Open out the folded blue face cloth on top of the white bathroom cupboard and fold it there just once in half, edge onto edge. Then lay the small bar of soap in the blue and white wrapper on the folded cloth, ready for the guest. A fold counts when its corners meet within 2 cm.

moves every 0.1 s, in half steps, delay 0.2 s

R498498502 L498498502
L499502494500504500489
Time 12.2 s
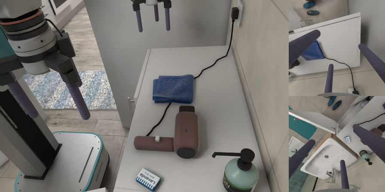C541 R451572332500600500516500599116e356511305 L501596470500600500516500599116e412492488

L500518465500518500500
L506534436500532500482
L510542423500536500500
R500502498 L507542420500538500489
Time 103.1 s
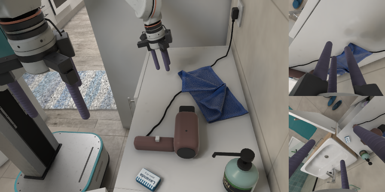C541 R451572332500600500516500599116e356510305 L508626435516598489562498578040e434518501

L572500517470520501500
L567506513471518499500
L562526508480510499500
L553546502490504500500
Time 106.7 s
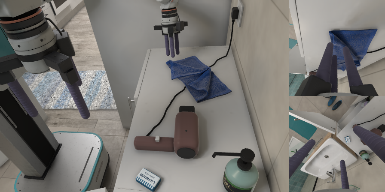C541 R451572332500600500516500599116e356510305 L515626457503597476589509545032e436534525

L419492450513470492504e472424452
L419492450513470490500e468420430
L435494462509476492500
L467496483506488497500
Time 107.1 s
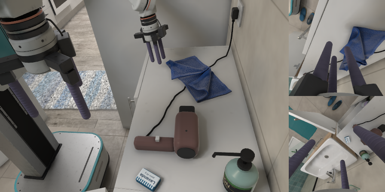C541 R451572332500600500516500599116e356510305 L499625447514598486577498564040e430516519

hold
R497496507
L498498502498500500500
hold
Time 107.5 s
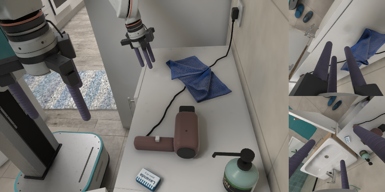C541 R451573332500600500516500599116e356510305 L490625442519598493569491572040e426507509

hold
hold
R500500500 L500500500
L500500500
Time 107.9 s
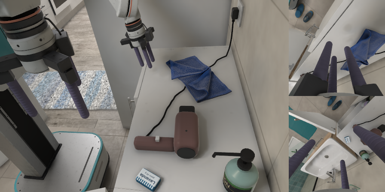C541 R451572332500600500516500599116e356510306 L490624442519598492569492572040e426508510

hold
R496498501
hold
hold
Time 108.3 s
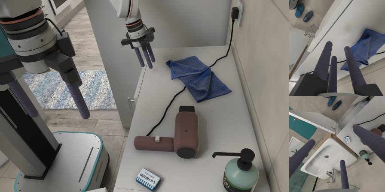C541 R451572332500600500516500599116e356510306 L490625442519598492569492572040e426508509

hold
L520504497509510492500
L540508496520520485503
L548512496523522482500
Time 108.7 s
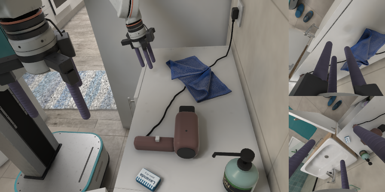C541 R451572332500600500516500599116e356510305 L491625441519598492569492572040e426508509

L552512496521522480504e510510448
L550512498521522480500e510514452
L548512498521520480500e508514448
L548510498521522480500e506514448
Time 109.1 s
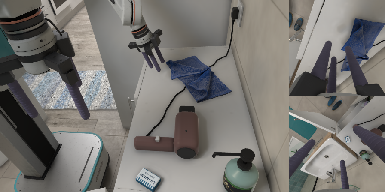C541 R451572332500600500516500599116e356510305 L501628440531595504578473557044e429510498

L546510499523522480503e506516448
L546512499523522480500
L542516497519520483500
R502500500 L528528498513512490500
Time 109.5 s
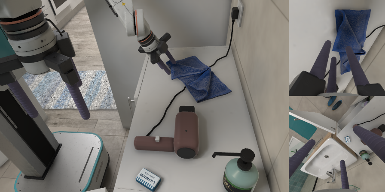C541 R451572332500600500516500599116e356510305 L512631440545588513580454537047e430513487

L512534500
L502522502
L496506503500500498487
L494502501
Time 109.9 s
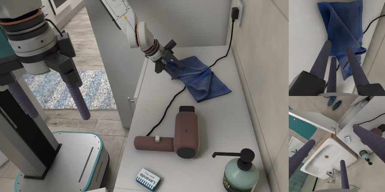C541 R451573332500600500516500599116e356510305 L519637439553583517579444525047e432518479

L496504501500500500475
L498506498
L498504498498500500485
L494502501
